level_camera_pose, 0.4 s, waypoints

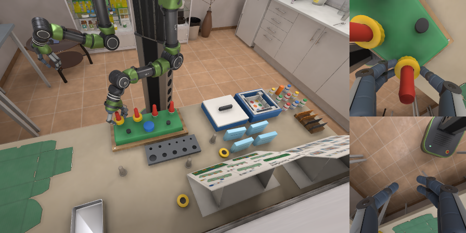R -712 602 855, 0 100 0, 99 0 -14, 37, tips 0 -28 146, 12 27 147, -12 26 147. L -278 713 548, 0 100 -1, -56 -1 -83, 44, tips 0 31 145, 12 -29 146, -12 -30 146. Base. Camera 814, 3 78 63, 100 -4 0
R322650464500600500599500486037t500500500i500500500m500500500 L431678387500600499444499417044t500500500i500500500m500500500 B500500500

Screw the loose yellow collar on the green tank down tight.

R322650464500600500599500486038t500499500 L431678387500600499446499416050t500504500i500496500m500496500
